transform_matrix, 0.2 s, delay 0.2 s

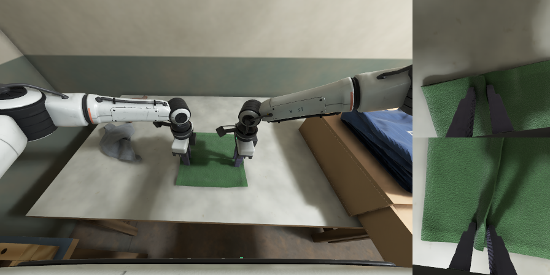R 461 -129 823, 0 0 -100, 100 -2 0, 21. L 468 81 824, 0 0 -100, 99 -12 0, 21. Base. Head 0 49. Camera 148 0 1332, 66 0 -75, 0 -100 0
right matrix: 0.025 1.000 -0.001 0.461 1.000 -0.025 -0.001 -0.129 -0.001 -0.001 -1.000 0.823; gripper: 0.021
left matrix: 0.122 0.993 -0.005 0.468 0.993 -0.122 -0.001 0.081 -0.001 -0.004 -1.000 0.824; gripper: 0.021
base: 0.000 0.000 0.000
head: 0.001 0.848

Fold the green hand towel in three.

right matrix: 0.025 1.000 -0.001 0.460 1.000 -0.025 -0.001 -0.129 -0.001 -0.001 -1.000 0.823; gripper: 0.015
left matrix: 0.121 0.993 -0.002 0.468 0.993 -0.121 -0.001 0.081 -0.001 -0.002 -1.000 0.824; gripper: 0.014
